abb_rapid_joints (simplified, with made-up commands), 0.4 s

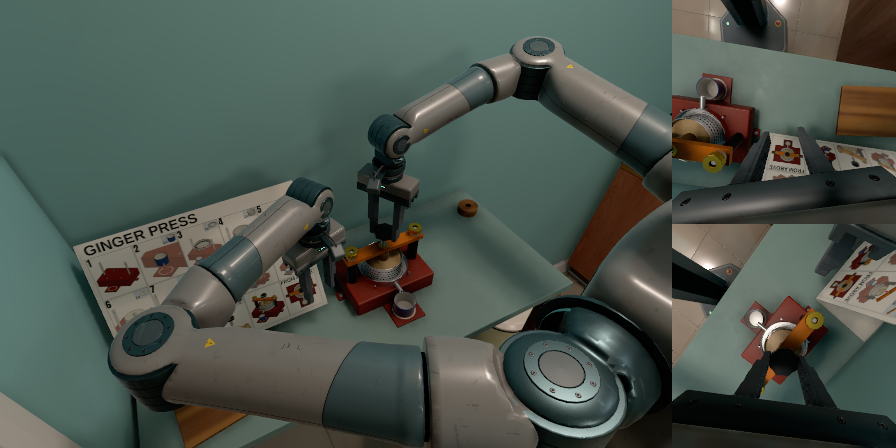R joints 101 11 -103 98 -81 77 -26, 556 41 188, 0 0 -100, 93 37 0, 48. L joints 84 50 -88 118 -95 90 -103, 532 247 146, 1 0 -100, -15 99 0, 50. Torso joints 870. Base. Camera 52 491 841, 62 -39 -68, -56 -83 -4
T_ROB_R: MoveAbsJ [101.0,10.7,-103.2,98.2,-80.9,77.4,-26.5], v10, fine, tool0;
T_ROB_R: g_MoveTo 48.0;
T_ROB_L: MoveAbsJ [83.7,50.0,-87.5,118.3,-95.3,89.7,-103.4], v10, fine, tool0;
T_ROB_L: g_MoveTo 49.8;
Set_torso [869.8];
Set_base [0.0,0.0,0.0];

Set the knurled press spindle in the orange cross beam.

T_ROB_R: MoveAbsJ [103.6,9.9,-106.7,98.2,-78.6,74.2,29.1], v40, fine, tool0;
T_ROB_R: g_MoveTo 44.2;
Set_base [0.0,-0.1,0.0];
